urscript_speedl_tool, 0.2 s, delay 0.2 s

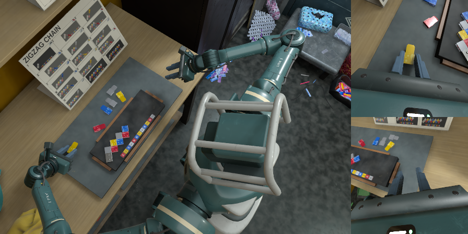R 36 1103 636, -74 67 8, 10 -1 99, 32. L -354 1188 318, 28 71 65, 92 0 -40, 25. Base. Camera 1229, 5 93 37, 100 -6 0

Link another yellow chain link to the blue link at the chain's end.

speedl(in_tool([0.091, -0.007, 0.144, 0.52, -0.04, -0.46]), a=5) # right
rq_move(182) # right
speedl(in_tool([0.083, 0.082, 0.006, 0.52, -0.27, -0.61]), a=5) # left
rq_move(201) # left
set_base([0.000, 0.000, 0.00])
